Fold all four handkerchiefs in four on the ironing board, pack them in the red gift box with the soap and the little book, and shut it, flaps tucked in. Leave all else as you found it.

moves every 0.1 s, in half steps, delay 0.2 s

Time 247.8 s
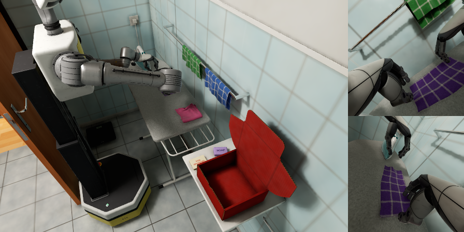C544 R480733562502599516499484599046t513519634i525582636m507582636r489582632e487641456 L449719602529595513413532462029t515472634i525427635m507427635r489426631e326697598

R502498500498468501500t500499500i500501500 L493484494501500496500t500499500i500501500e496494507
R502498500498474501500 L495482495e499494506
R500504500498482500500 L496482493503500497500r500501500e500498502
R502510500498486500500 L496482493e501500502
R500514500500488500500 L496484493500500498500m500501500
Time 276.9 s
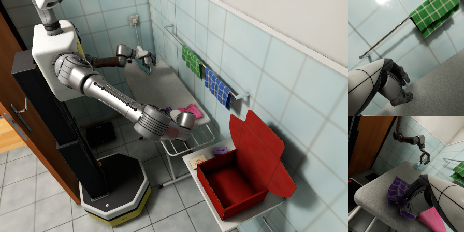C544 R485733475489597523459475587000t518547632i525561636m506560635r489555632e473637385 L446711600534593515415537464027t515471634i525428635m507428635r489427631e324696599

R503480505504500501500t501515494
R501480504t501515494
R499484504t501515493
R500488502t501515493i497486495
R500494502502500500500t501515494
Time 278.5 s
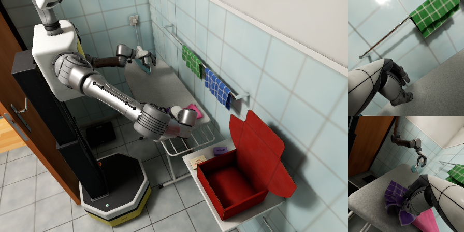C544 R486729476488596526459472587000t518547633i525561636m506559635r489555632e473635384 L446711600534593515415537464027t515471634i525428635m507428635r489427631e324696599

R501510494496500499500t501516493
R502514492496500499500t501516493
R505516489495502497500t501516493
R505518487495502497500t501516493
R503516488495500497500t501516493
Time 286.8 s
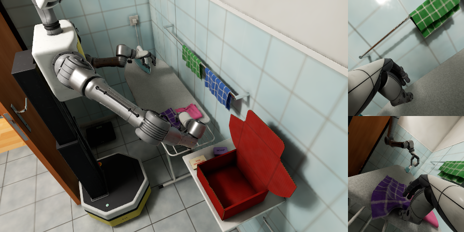C544 R496737476484591538465458584035t515527633i525577635m507580635r489576632e472647388 L446711600534593515415537464027t515471634i525428635m507428635r489427631e324696599

R500498498i500495500r500495500
R499498496t501504500i500495500m500495500r500495500
R499498496t501505500i500495500m500495500r500496500
R501498496i500495500m500495500r500496500
R501498496t501504500i500495500m500495500r500496500
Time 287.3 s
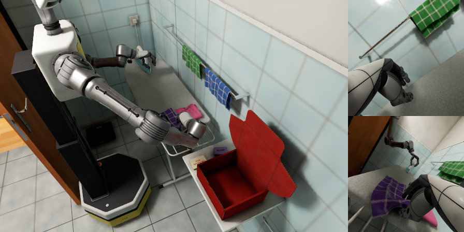C544 R496737475484591538465458584024t515531634i525570635m507572635r489568632e472647388 L446711600534593515415537464027t515471634i525428635m507428635r489427631e324696599

R501498496t501504500i500495500m500495500r500496500
R501498496t501504500i500495500m500495500r500496500
R501496496t501504500i500495500m500495500r500496500
R501496496t501504500i500496500m500495500
Rt500505499i499496499m500498499r500496500
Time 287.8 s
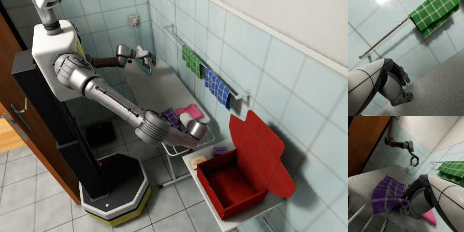C544 R497737475484591538465458584011t516537634i525563636m507564635r489563632e472647388 L446711600534593515415537464027t515471634i525428635m507428635r489427631e324696599

Rt501513496i499492497m500496498r500495500
R498498500t502520492i498489495m500494497r500495500
Rt502518493i498490496
Rt501517493
R498498500t501517493
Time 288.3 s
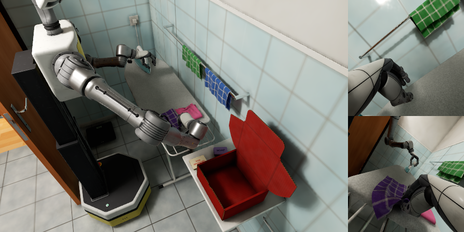C544 R497737474484591538465458584000t517544633i524558634m507560634r489556632e472647388 L446711600534593515415537464027t515471634i525428635m507428635r489427631e324696599

Rt501517493
R498498500t501517493
Rt501517493i499489496
Rt501517493
R498498500t501517493m499495498
Rt501517493
Rt501517493
Rt501517493
Rt501517493
Rt501517493
Rt501517493
R498496500t501517493
R497484497502500500500t501517493
R496468493t501517493
R496454491504500501500t501517493
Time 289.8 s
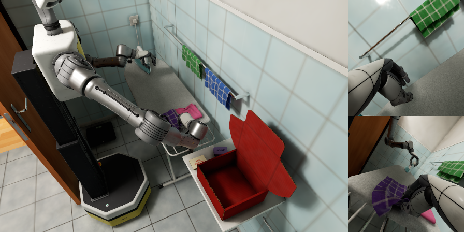C544 R497736474483591539465458584000t518544633i525558635m506560634r489555632e472646387 L446711600534593515415537464027t515471634i525428635m507428635r489427631e324696599

R496446489t501517493
R495444486504500501500t501517493
R494446488505500503500t501517493
R496452491t501517493
R497460493504500501500t501517493
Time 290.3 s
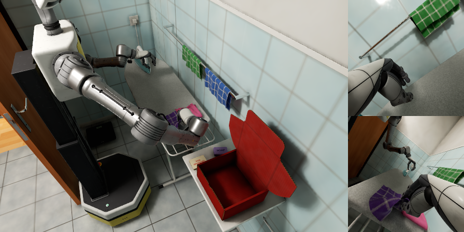C544 R497721470482589542466454582000t518544633i525558635m506560634r489555632e470638381 L446711600534593515415537464027t515471634i525428635m507428635r489427631e324696599

R497476495t501517493
Rt501517493
Rt501517493
Rt501517493
Rt501517493
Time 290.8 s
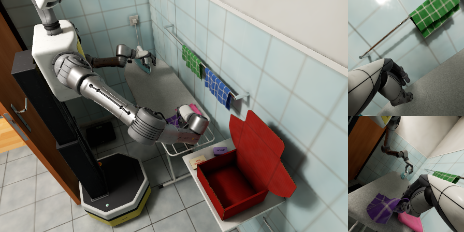C544 R496717470482588543466453581000t518544633i525558635m506560634r489555632e469635379 L446711600534593515415537464027t515471634i525428635m507428635r489427631e324696599

Rt501517493
Rt501517493
Rt501517493
Rt501517493
Rt501517493
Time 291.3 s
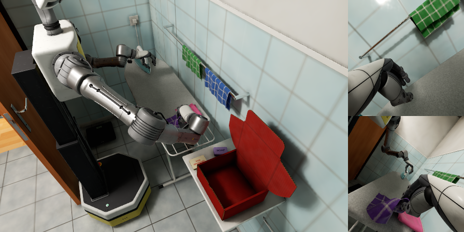C544 R496717470482588543466453581000t518544633i525558635m506560634r489555632e469635379 L446711600534593515415537464027t515471634i525428635m507428635r489427631e324696599

Rt501517493
Rt501517493
Rt501517493
Rt501517493
Rt501517493 L497498493498502500500
Rt501517493 L500498484498504501500m500499500
Rt501517493 L504500466500508502500
Rt501517493 L508500448500514502500i500499500r500499500
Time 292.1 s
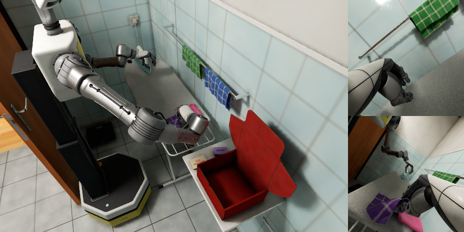C544 R496717470482588543466453581000t518544633i525558635m506560634r489555632e469635379 L447711598534593514414536464027t515471634i525428635m507428635r489427631e324696599

Rt501517493 L511500429499518504500t500501500m500499500
Rt501517493 L512502414499522506500
Rt501517493 L514504407498524508500i500499500m500499500r500499500
Rt501517493 L516506405496526507500e549508501
Rt501517493 L516506403497526505500t500501500i500498500m500499500r500498500e552508498
